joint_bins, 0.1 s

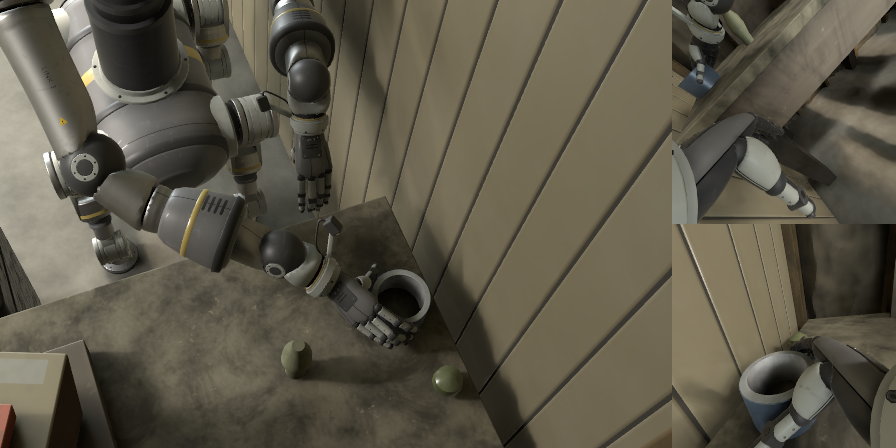R joints 84 -2 -74 53 -141 14 -103, 774 222 825, 4 82 -57, 99 5 15, 81, tips 13 -25 94, 17 102 96, 3 104 96, -11 104 94, -24 101 75. L joints 3 16 -3 132 16 -69 3, 468 182 707, -1 -5 -100, -98 21 -1, 81, tips 13 10 103, 18 -89 104, 3 -90 105, -11 -90 102, -24 -88 86. Torso joints 156. Camera 1224 -168 2163, -40 23 -89, 37 93 7

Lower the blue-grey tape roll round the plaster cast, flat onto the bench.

128 127 128 127 128 128 128 255 128 128 128 128 127 129 128 127 129 128 127 129 128 126 129 128 128 128 128 128 128 128 255 128 128 128 128 128 128 128 128 128 128 128 128 128 128 128 128
